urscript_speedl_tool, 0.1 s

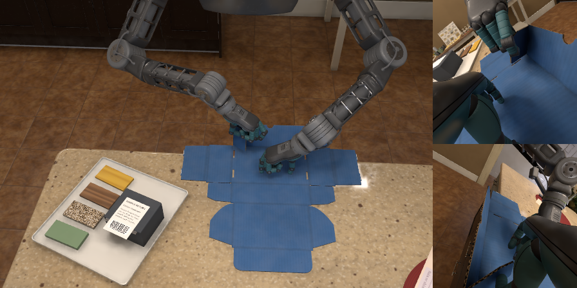R 77 1089 1026, 5 100 -2, 93 -6 -37, 29, tips 15 16 107, 16 78 107, 6 43 74, -10 40 66. L 162 1133 930, 0 100 -1, 100 0 -7, 49, tips 15 -4 124, 15 -91 125, 6 -44 74, -10 -41 66. Base. Camera 1150, -1 74 68, 100 2 0

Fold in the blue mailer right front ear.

speedl(in_tool([0.081, 0.044, 0.040, -0.04, 0.00, -0.14]), a=5) # right
rq_move(177) # right
set_thumb([0.010, 0.003, -0.004]) # right
set_index([0.000, 0.000, 0.000]) # right
set_middle([0.000, 0.000, 0.000]) # right
set_ring([0.000, 0.000, 0.000]) # right
speedl(in_tool([0.000, 0.000, 0.000, 0.00, 0.00, 0.00]), a=5) # left
rq_move(167) # left
set_thumb([0.000, 0.000, 0.000]) # left
set_index([0.000, 0.000, 0.000]) # left
set_middle([0.000, 0.000, 0.000]) # left
set_ring([0.000, 0.000, 0.000]) # left
set_base([0.000, 0.000, 0.00])
